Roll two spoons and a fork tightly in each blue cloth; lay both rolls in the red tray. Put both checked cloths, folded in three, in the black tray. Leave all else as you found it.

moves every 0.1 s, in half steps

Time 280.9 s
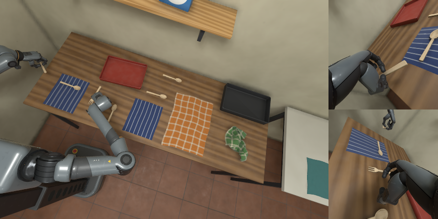C569 R423768352500600500437500578016t517524607i526569609m506544575r487540567e479705254 L317765418500600500430500428000t518467607i525445610m506456565r487458558e254714325

R553500465499468498500
R552502466498468501500
R547504469498468501500
R539508476500470500500
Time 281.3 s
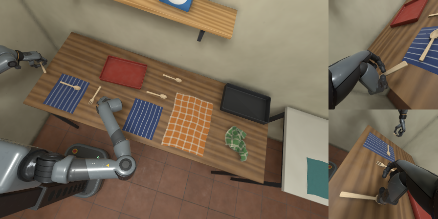C569 R435768343500600500418500558016t517524607i526569609m506544575r487540567e481696249 L317765418500600500430500428000t518467607i525446610m506456565r487458558e254714325

R531524481500480500500
R523538484
R513536490
R505528497499500498500
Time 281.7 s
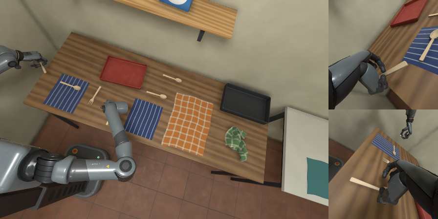C569 R440775340499600500414499551016t517524607i526569609m506544575r487540567e480698248 L317765418500600500430500428000t518467607i525446610m506456565r487458558e254714325

R500516500
hold
hold
hold
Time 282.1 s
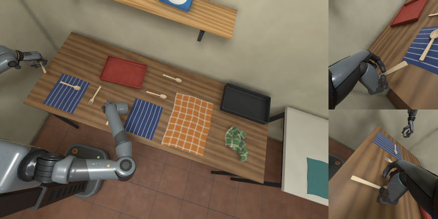C569 R440777340500600500414500550016t517524607i526569609m506544575r487540567e480699249 L317765418500600500430500428000t518467607i525446610m506456565r487458558e254714325

R500504500500498500500
R501512502
R503520501
R503524501500498500500
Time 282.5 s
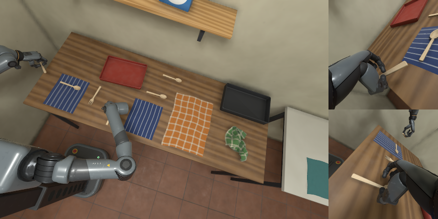C569 R441780340500600500413500549016t517524607i526569609m506544575r487540567e480701249 L317765418500600500430500428000t518467607i525446610m506456565r487458558e254714325

R500528500
R500528500
R500524500
R501520502
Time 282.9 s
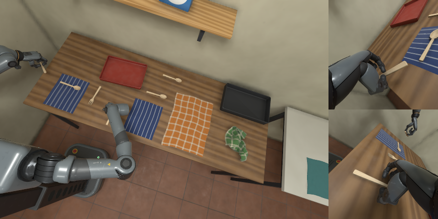C569 R441785340500600500413500549016t517524607i526569609m506544575r487540567e479705250 L317765418500600500430500428000t518467607i525446610m506456565r487458558e254714325

R502514499
R500508500
R500504500
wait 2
R500502500t500505500i499495500
